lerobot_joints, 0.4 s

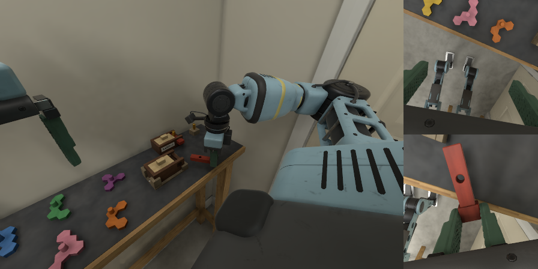R joints 2 97 38 129 99 -92 21, 371 -394 50, 0 -1 -100, 38 -93 1, 25. L joints 154 6 -85 82 121 -101 81, 431 -34 250, 0 0 -100, 0 -100 0, 110. Torso joints 333. Base. Camera 190 -72 393, 49 -68 -55, -81 -59 0
{"right_j1.pos": 1.9, "right_j2.pos": 97.0, "right_j3.pos": 37.7, "right_j4.pos": 129.1, "right_j5.pos": 98.6, "right_j6.pos": -92.2, "right_j7.pos": 20.9, "right_grip.pos": 23, "left_j1.pos": 153.8, "left_j2.pos": 5.9, "left_j3.pos": -84.8, "left_j4.pos": 82.4, "left_j5.pos": 120.7, "left_j6.pos": -101.4, "left_j7.pos": 81.2, "left_grip.pos": 100, "t1.pos": 332.8, "forward.pos": 0.0, "left.pos": 0.0, "turn_left.pos": 0.0}

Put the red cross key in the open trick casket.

{"right_j1.pos": -2.2, "right_j2.pos": 101.9, "right_j3.pos": 42.0, "right_j4.pos": 140.4, "right_j5.pos": 101.4, "right_j6.pos": -87.3, "right_j7.pos": 52.6, "right_grip.pos": 12, "left_j1.pos": 153.7, "left_j2.pos": 5.9, "left_j3.pos": -84.9, "left_j4.pos": 82.5, "left_j5.pos": 120.7, "left_j6.pos": -101.3, "left_j7.pos": 81.2, "left_grip.pos": 100, "t1.pos": 333.3, "forward.pos": 0.0, "left.pos": 0.1, "turn_left.pos": 0.0}
